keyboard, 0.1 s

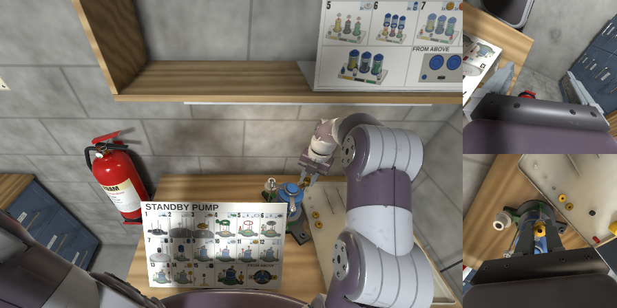R 277 578 467, 0 100 1, 81 1 -58, 24. L -383 591 118, 1 100 0, -96 1 -28, 94. Base. Camera 769, 0 69 72, 100 0 0

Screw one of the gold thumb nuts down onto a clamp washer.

R> e12 x24
